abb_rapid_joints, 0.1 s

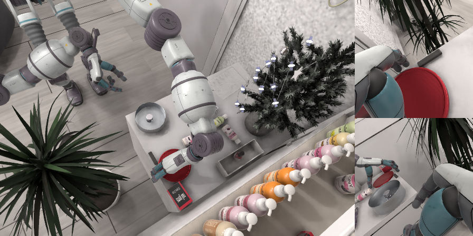R joints 57 19 -79 129 -39 -95 138, 518 147 54, 61 61 -51, 71 -71 0, 21, tips 21 29 153, 22 87 155, 9 54 93. L joints 109 19 -78 33 110 -75 -85, 949 173 1, 0 6 -100, 1 100 6, 119, tips 21 32 141, 30 -147 142, 5 -148 143. Torso joints 294. Camera 1056 7 932, -28 29 -91, 52 85 11
T_ROB_R: MoveAbsJ [56.8,19.1,-78.8,129.2,-39.4,-94.7,138.2], vmax, fine, tool0;
T_ROB_R: g_MoveTo 21.2;
T_ROB_R: Set_thumb [21.1,28.7,153.2];
T_ROB_R: Set_index [22.2,87.0,154.9];
T_ROB_R: Set_middle [8.7,53.7,93.0];
T_ROB_L: MoveAbsJ [108.6,19.4,-77.6,33.0,109.5,-75.2,-85.0], vmax, fine, tool0;
T_ROB_L: g_MoveTo 119.0;
T_ROB_L: Set_thumb [21.4,32.0,141.2];
T_ROB_L: Set_index [30.2,-147.5,141.8];
T_ROB_L: Set_middle [5.4,-148.0,142.5];
Set_torso [293.9];

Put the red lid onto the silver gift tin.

T_ROB_R: g_MoveTo 21.3;
T_ROB_R: Set_thumb [20.7,28.8,153.2];
T_ROB_R: Set_index [21.9,87.2,154.9];
T_ROB_R: Set_middle [8.6,53.9,93.2];
T_ROB_L: MoveAbsJ [108.4,19.2,-77.5,32.4,109.4,-75.2,-85.4], vmax, fine, tool0;
T_ROB_L: Set_thumb [21.0,31.8,141.3];
T_ROB_L: Set_index [30.1,-147.4,141.6];
T_ROB_L: Set_middle [5.5,-147.7,142.6];
